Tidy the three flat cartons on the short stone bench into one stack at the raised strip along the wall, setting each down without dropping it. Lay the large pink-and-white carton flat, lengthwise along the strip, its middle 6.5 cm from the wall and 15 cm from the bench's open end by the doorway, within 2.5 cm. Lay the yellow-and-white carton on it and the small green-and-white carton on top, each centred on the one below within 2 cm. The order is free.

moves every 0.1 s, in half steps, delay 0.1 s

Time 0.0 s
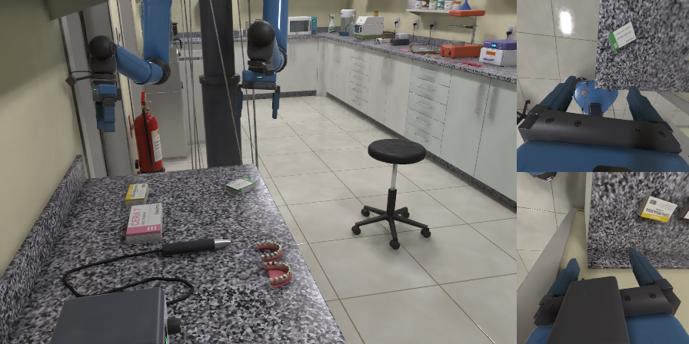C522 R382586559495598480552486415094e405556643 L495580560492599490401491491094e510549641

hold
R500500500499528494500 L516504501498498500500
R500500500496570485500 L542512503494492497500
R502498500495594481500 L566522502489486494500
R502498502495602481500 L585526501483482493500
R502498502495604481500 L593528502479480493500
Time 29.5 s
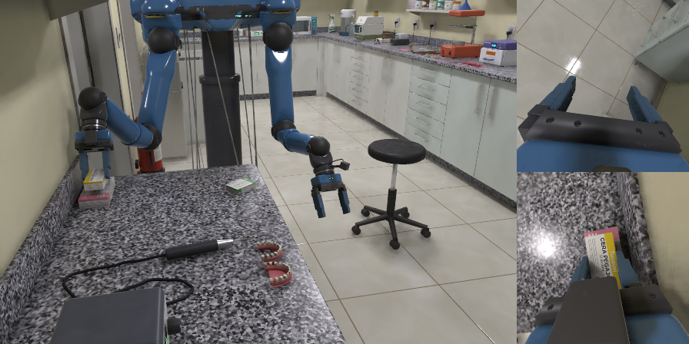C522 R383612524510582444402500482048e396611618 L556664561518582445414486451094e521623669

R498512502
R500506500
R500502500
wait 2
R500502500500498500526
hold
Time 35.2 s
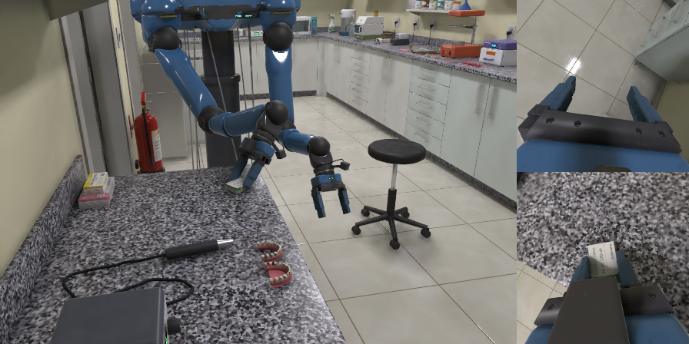C522 R480619531453575454430500571047e455595615 L556664561518582445414486451094e521623669

R450446496500488500500
R430448495500482500500
R416454493500478500500
R410462492500476500500
R406468493500472502500
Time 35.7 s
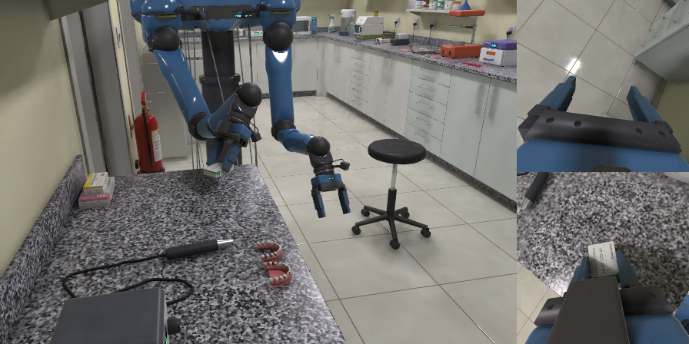C522 R461606529463576446418501557047e444603616 L556664561518582445414486451094e521623669

R404474493500470502500
R406478493500470500500
R406484491500468500500
R404488493500468502500
R404490493500468502500
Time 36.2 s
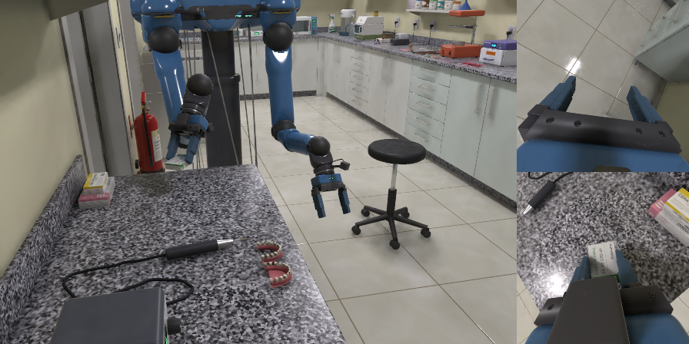C522 R438601527479576438406500533047e430610618 L556664561518582445414486451094e521623669

R404492493500468500500
R404494493500468500500
R404496495500468500500
R404498495500470500500
R402502495500472500500
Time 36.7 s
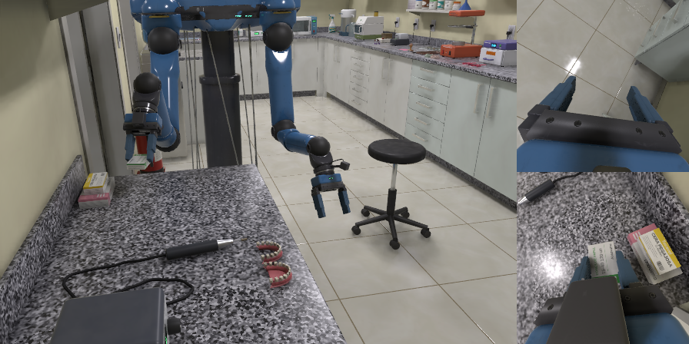C522 R411599526498576435400500503047e413613619 L556664561518582445414486451094e521623669

R406504495500476500500
R413504497500480500500
R426506496500486502500
R439506499500492502500
R460504500500496500500
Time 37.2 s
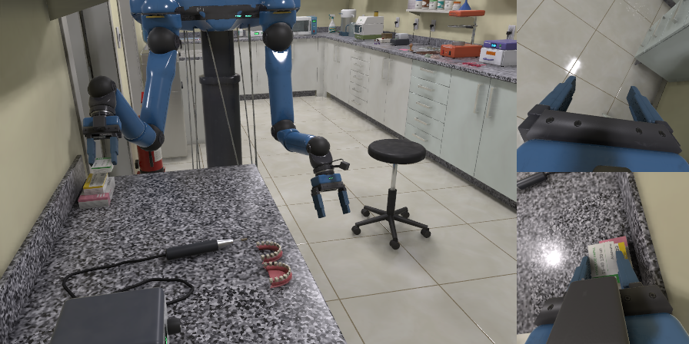C522 R388601524510576435401500484047e398611618 L556664561518582445414486451094e521623669

R482500499
hold
hold
R502500500
hold
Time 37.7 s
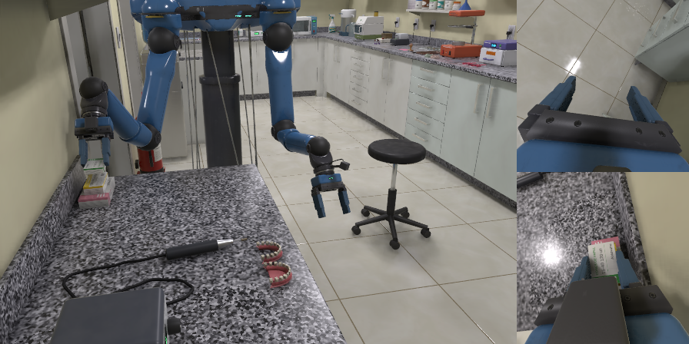C522 R384601524511576436402500482047e396610618 L556664561518582445414486451094e521623669

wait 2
R502500500
hold
R500500500
hold
R498502502
R496512501
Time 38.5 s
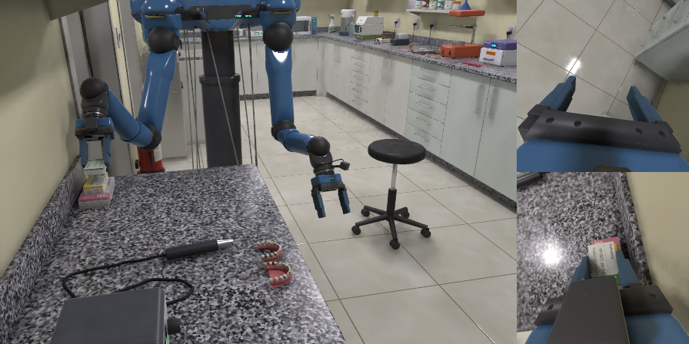C522 R384601524511576436402500482047e396611618 L556664561518582445414486451094e521623669

R492522499
R492526499
R494524499
R498518500
R500512500
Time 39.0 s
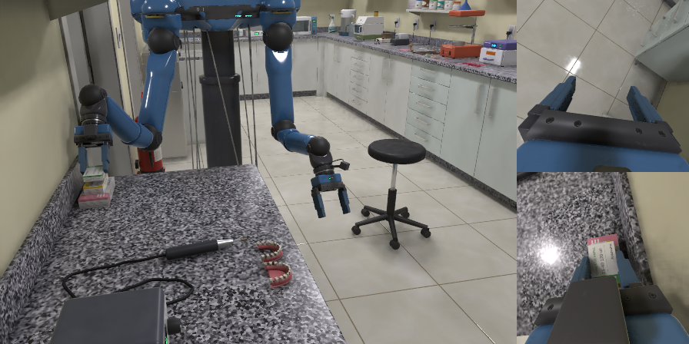C522 R383607524512576436402500482047e396612621 L556664561518582445414486451094e521623669

R500506500
R500502502
hold
hold
R500502500500498500526
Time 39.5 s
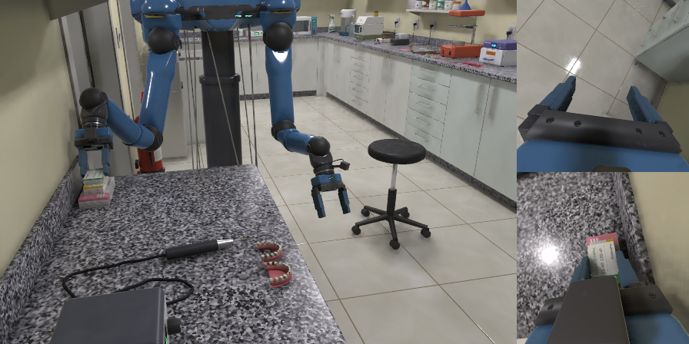C522 R383608524511575435402500482047e396613622 L556664561518582445414486451094e521623669

hold
R500502500502500500500
hold
hold
hold
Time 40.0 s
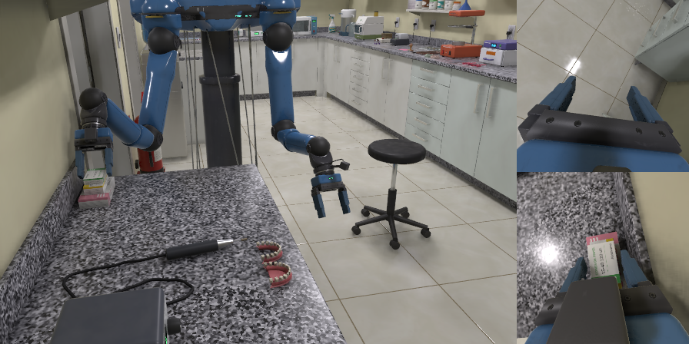C522 R383609524512576436402500482073e396613622 L556664561518582445414486451094e521623669

R500494502
R499476508
R502458514
R525446524
R549440534
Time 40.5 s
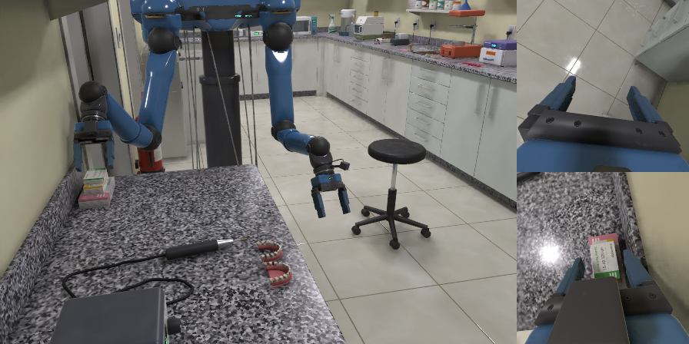C522 R383603526512576436402500482073e396612620 L556664561518582445414486451094e521623669

R569448535
R578462532
R569476525
R554484519
R529492511
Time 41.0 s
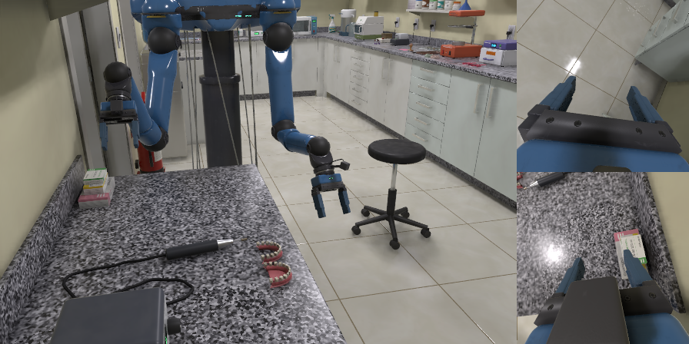C522 R401592534511576435402500482073e402612619 L556664561518582445414486450094e521623669

hold
hold
hold
hold
hold
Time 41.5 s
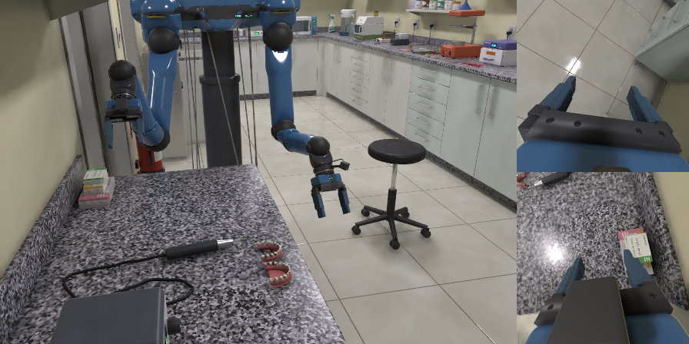C522 R403591535512576436402500482073e403612619 L556664561518582445414486451094e521623669

hold
hold
hold
hold
hold
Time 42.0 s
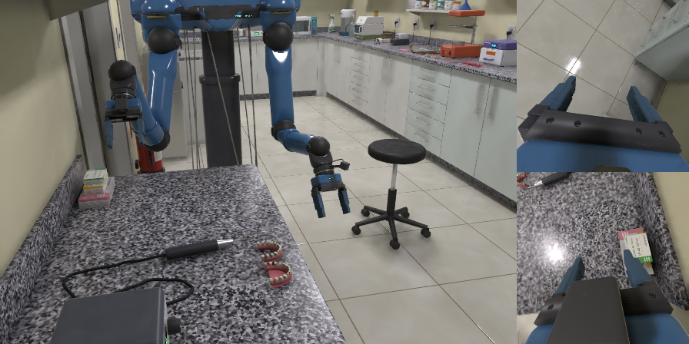C522 R403591535512576436402500482073e403612619 L556664561518582445414486451094e521623669

done
